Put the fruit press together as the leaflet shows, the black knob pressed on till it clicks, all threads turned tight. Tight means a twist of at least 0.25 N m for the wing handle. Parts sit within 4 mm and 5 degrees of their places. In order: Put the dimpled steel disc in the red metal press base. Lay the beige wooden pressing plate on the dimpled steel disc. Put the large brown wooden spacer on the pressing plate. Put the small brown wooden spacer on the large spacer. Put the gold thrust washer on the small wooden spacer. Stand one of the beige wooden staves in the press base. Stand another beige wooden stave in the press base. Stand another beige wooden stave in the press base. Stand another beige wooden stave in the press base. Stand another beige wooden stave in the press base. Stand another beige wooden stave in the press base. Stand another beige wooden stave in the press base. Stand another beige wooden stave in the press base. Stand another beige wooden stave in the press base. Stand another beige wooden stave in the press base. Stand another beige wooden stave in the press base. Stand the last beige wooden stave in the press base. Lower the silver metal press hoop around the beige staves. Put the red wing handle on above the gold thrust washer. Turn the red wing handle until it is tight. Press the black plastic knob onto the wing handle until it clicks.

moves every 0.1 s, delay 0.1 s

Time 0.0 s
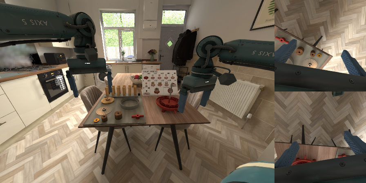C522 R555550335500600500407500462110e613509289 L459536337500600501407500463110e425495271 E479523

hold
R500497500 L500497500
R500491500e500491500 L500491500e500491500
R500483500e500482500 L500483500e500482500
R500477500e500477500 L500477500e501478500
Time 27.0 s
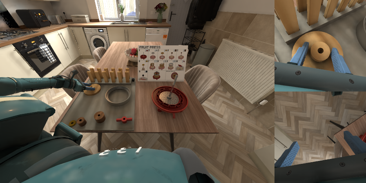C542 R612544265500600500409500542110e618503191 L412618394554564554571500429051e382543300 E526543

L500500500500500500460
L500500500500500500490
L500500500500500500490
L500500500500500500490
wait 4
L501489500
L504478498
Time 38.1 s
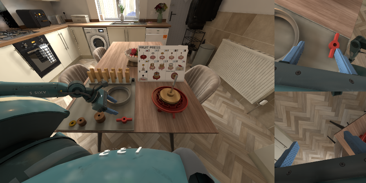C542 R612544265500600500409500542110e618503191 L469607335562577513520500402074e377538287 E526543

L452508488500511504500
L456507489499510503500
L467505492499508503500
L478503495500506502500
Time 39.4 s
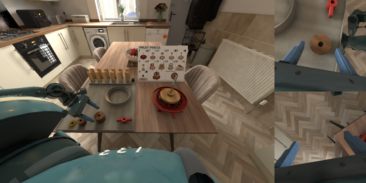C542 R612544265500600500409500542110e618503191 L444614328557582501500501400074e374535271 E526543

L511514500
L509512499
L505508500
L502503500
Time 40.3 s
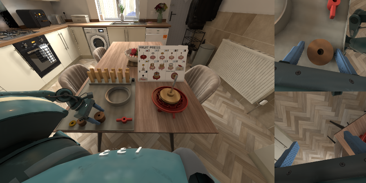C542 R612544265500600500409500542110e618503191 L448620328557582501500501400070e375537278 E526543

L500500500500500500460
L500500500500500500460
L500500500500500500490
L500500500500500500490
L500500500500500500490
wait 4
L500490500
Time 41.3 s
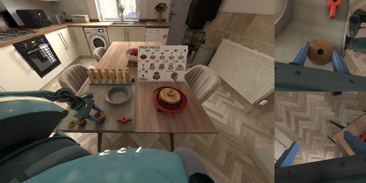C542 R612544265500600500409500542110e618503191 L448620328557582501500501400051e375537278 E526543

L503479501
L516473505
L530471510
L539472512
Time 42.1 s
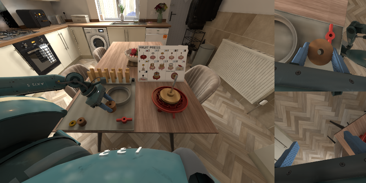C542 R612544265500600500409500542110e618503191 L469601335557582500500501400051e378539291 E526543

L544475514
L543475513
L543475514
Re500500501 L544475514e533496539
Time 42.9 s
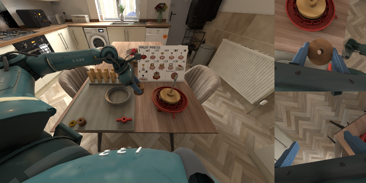C542 R612544265500600500409500542110e618503191 L507579347557582500500500400051e403540326 E526543

L544476514e542490523
L544477514e545489520
L545478514e544487516
L546481514
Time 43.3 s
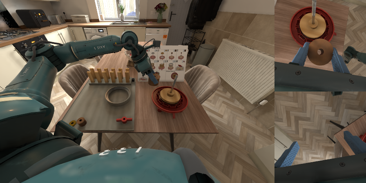C542 R612544265500600500409500542110e618503191 L527568353557582500500500400051e422535336 E526543

L547485515
L546490515
L542495513
L531499510
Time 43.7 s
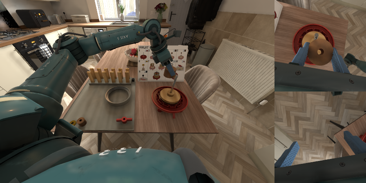C542 R612544265500600500409500542110e618503191 L547561359557582500500500400051e443531341 E526543

L520501507
L509502504
hold
hold
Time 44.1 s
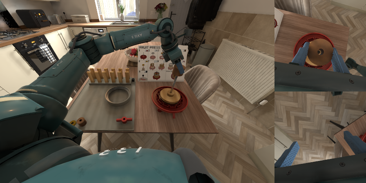C542 R612544265500600500409500542110e618503191 L557561362557582500500500400051e454531341 E526543

hold
hold
L500505501
L500510501500500499500
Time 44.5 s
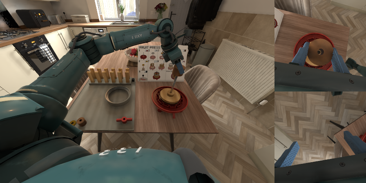C542 R612544265500600500409500542110e618503191 L557562362558582500500501400051e454531341 E526543

L500511501
L500508500
hold
hold
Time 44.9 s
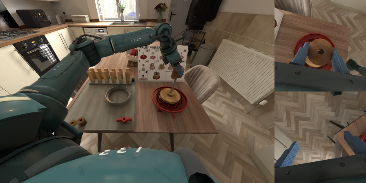C542 R613544265500600500409500542110e618503191 L557564362559581501500501400051e453533342 E526543

L500501500
L500497500
hold
L500497499
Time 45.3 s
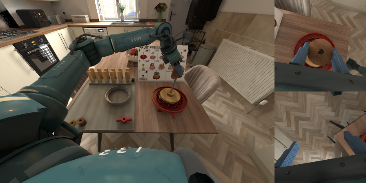C542 R612544265500600500409500542110e618503191 L557564362558581500500501400051e453532341 E526543

hold
hold
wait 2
L500499501
hold
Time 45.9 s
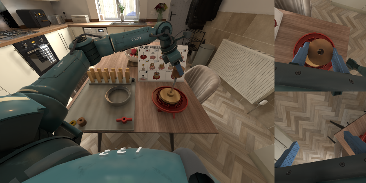C542 R612544265500600500409500542110e618503191 L557563362558581500500501400051e453532341 E526543

hold
hold
L501503500
L501505499499500501500
L500506499
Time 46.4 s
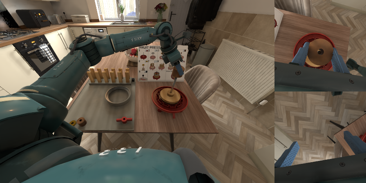C542 R612544265500600500409500542110e618503191 L557564362558581500500500400051e453532341 E526543

L500505500500500500500
L500506500
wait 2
L500501500
L500497500
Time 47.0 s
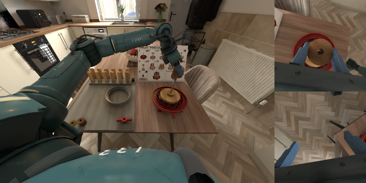C542 R613544265500600500409500542110e618503191 L557564362558581500500500400051e454533342 E526543

L500496500
hold
hold
hold
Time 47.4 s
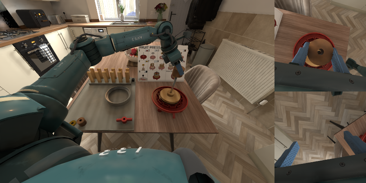C542 R612544265500600500409500542110e618503191 L557563362558582500500500400051e454532341 E526543

L499502500
L498505500
L498506500
L499505500
L499506500
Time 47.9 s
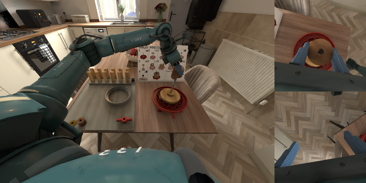C542 R612544265500600500409500542110e618503191 L557564362558581500500500400051e453533342 E526543

hold
hold
L500501500
L500497500
L500496500
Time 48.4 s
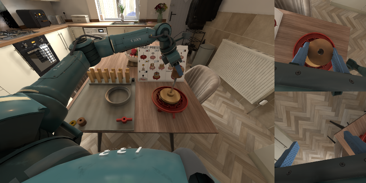C542 R612544265500600500409500542110e618503191 L557564362558581500500500400051e453533342 E526543

hold
hold
hold
L502502500
L503504500
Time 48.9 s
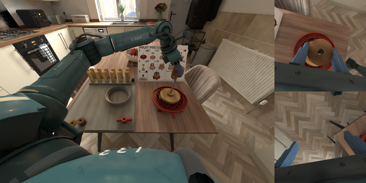C542 R612544265500600500409500542110e618503191 L557563362558582500500500400051e453532341 E526543

L502506500
L501506500
L500506500
hold
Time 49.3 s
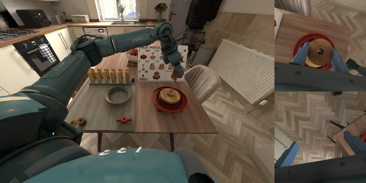C542 R613544265500600500409500542110e618503191 L558564362558581500500500400051e454533342 E526543

hold
L500501500
L500497500
L500496500
hold
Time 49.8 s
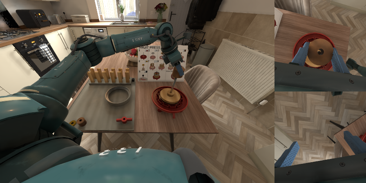C542 R612544265500600500409500542110e618503191 L558564362558582500500500400051e454532341 E526543

hold
hold
L499502499
L498505498
L498506499
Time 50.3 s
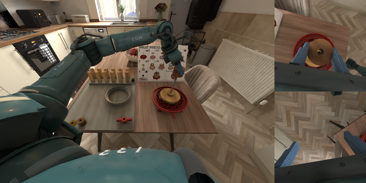C542 R612544265500600500409500542110e618503191 L557563362558582500500500400051e454532341 E526543

L500505499
L500503500
hold
L500500500
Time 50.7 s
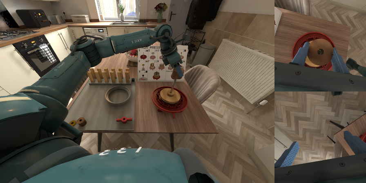C542 R612544265500600500409500542110e618503191 L557566362558582500500500400051e453533342 E526543

hold
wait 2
L500509500
L500519500
L500530500
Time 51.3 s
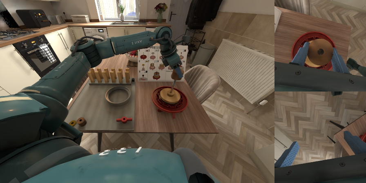C542 R612544265500600500409500542110e618503191 L557568362558582500500500400051e453534342 E526543

L500537500
L500542500
L500542500
L500538500e501512500
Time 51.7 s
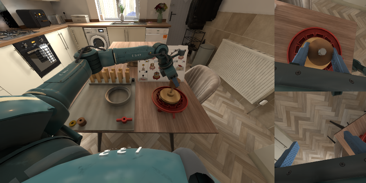C542 R613544265500600500409500542110e618503191 L557585362558582500500500400051e453541342 E526543

L500526501e501507500
L500517500e499509499
L500512500e499506499
L500506500e501502500
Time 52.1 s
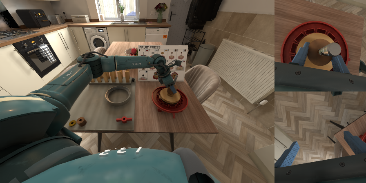C542 R612544265500600500409500542110e618503191 L557595362558581500500500400051e453546342 E526543

hold
hold
hold
L500500500500500500523
hold
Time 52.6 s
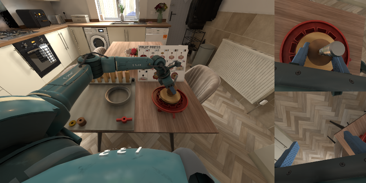C542 R612544265500600500409500542110e618503191 L557596362558582500500500400051e453546342 E526543

hold
hold
hold
hold
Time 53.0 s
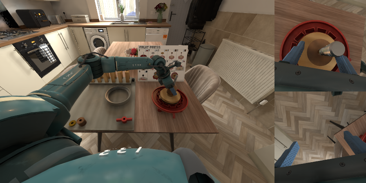C542 R612544265500600500409500542110e618503191 L557596362558582500500500400074e453546342 E526543

L497496500
L491488500
L481480499
L469478495
